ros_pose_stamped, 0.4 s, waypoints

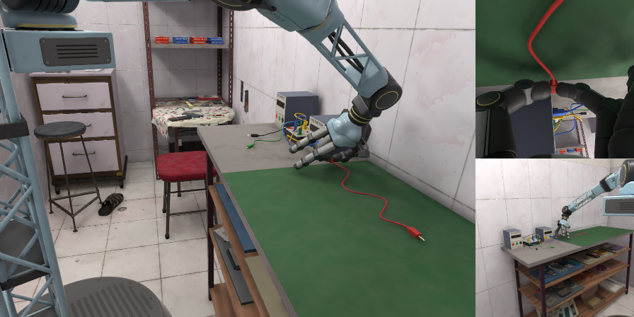R 703 -376 874, 13 49 -86, -89 44 11, 5, tips 0 -17 156, 30 113 166, 0 11 159, -30 113 166. Camera -100 -922 1242, 58 72 -37, 78 -62 2
pose: {position: {x: 0.7032, y: -0.3758, z: 0.8743}, orientation: {x: -0.498, y: 0.827, z: 0.180, w: 0.189}}
gripper: {position: 0.0052}
thumb: {thumb_x: 0.0000, thumb_y: -0.0171, thumb_z: 0.1562}
index: {index_x: 0.0303, index_y: 0.1130, index_z: 0.1663}
middle: {middle_x: 0.0000, middle_y: 0.0114, middle_z: 0.1591}
ring: {ring_x: -0.0303, ring_y: 0.1134, ring_z: 0.1661}

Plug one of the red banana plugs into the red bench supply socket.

pose: {position: {x: 0.7033, y: -0.3769, z: 0.8986}, orientation: {x: -0.498, y: 0.827, z: 0.181, w: 0.189}}
gripper: {position: 0.0000}
thumb: {thumb_x: 0.0000, thumb_y: -0.0122, thumb_z: 0.1550}
index: {index_x: 0.0303, index_y: 0.1001, index_z: 0.1742}
middle: {middle_x: 0.0000, middle_y: 0.0033, middle_z: 0.1556}
ring: {ring_x: -0.0303, ring_y: 0.1004, ring_z: 0.1744}
